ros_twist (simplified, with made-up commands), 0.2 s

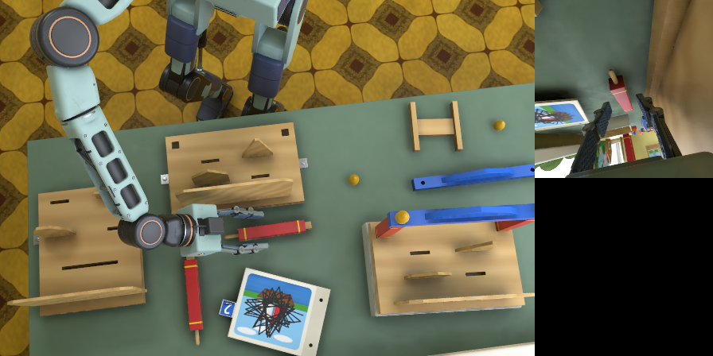R 482 297 46, -40 61 -68, -84 -54 0, 57. Camera 634 395 1194, -23 -10 -97, -42 91 0

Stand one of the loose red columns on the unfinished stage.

twist: {linear: {x: -0.006, y: 0.013, z: -0.042}, angular: {x: 0.00, y: 0.00, z: 0.00}}
gripper: {position: 0.057}
